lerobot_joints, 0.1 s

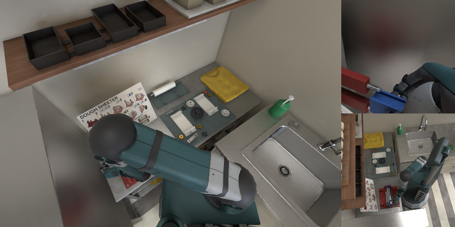R joints -77 53 132 -70 -69, 195 479 205, 68 48 -55, -58 82 0, 19, tips 16 29 124, 24 64 125, 6 64 125. Torso joints 884. Base. Camera 9 175 971, 53 0 -85, 1 -100 0
{"j1.pos": -77.3, "j2.pos": 53.5, "j3.pos": 132.1, "j4.pos": -69.6, "j5.pos": -68.8, "grip.pos": 20, "thumb_x.pos": 15.5, "thumb_y.pos": 29.4, "thumb_z.pos": 124.3, "index_x.pos": 23.6, "index_y.pos": 63.7, "index_z.pos": 125.4, "middle_x.pos": 6.2, "middle_y.pos": 63.7, "middle_z.pos": 125.1, "t1.pos": 883.8, "forward.pos": 0.0, "left.pos": 0.0, "turn_left.pos": 0.0}

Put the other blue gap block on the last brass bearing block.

{"j1.pos": -77.2, "j2.pos": 55.0, "j3.pos": 130.9, "j4.pos": -69.8, "j5.pos": -68.4, "grip.pos": 5, "thumb_x.pos": 16.4, "thumb_y.pos": 38.9, "thumb_z.pos": 122.0, "index_x.pos": 22.6, "index_y.pos": 58.9, "index_z.pos": 123.8, "middle_x.pos": 6.0, "middle_y.pos": 59.7, "middle_z.pos": 123.7, "t1.pos": 883.8, "forward.pos": 0.0, "left.pos": 0.0, "turn_left.pos": 0.0}
